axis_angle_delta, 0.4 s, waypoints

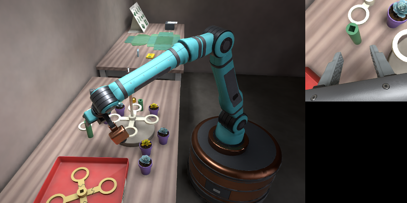R 883 118 136, 31 -51 -80, -85 -53 1, 49. Base. Camera 779 913 747, -18 -81 -56, -97 22 -1

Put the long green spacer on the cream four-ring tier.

position: 3.6 -5.4 -0.6; rotation: -0.82 -0.56 0.09 10.3; gripper: 4.6
base: 0.0 0.0 0.0
